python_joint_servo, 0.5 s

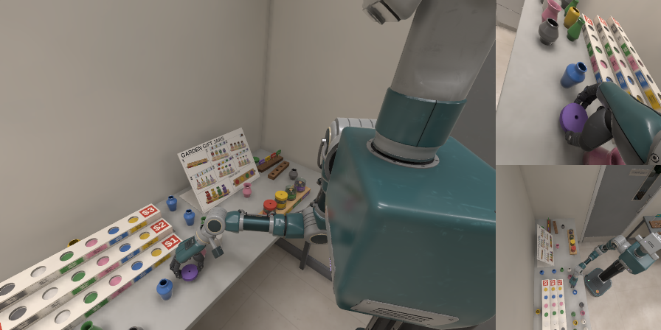R joints -3 17 -6 95 33 -56 -28, 468 -166 31, 0 1 -100, 87 49 1, 49, tips 15 16 124, 24 80 125, 6 79 125, -10 40 62, -21 39 56. Torso joints 912. Base. Camera 195 294 780, 15 -84 -53, -98 -19 3
arm.servo_j([-0.049, 0.292, -0.098, 1.650, 0.576, -0.976, -0.486])
arm.gripper.move(0.049)
arm.move_thumb(0.015, 0.016, 0.124)
arm.move_index(0.024, 0.080, 0.125)
arm.move_middle(0.006, 0.079, 0.125)
arm.move_ring(-0.010, 0.040, 0.062)
arm.move_little(-0.021, 0.039, 0.056)
torso.move(0.912)
base.move(0.000, 0.000, 0.000)

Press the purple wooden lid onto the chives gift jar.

arm.servo_j([-0.198, 0.387, 0.036, 1.967, 0.650, -1.149, -0.419])
arm.gripper.move(0.034)
arm.move_thumb(0.020, 0.061, 0.107)
arm.move_index(0.022, 0.054, 0.119)
arm.move_middle(0.006, 0.055, 0.117)
arm.move_ring(-0.010, 0.041, 0.058)
arm.move_little(-0.021, 0.040, 0.053)
torso.move(0.913)
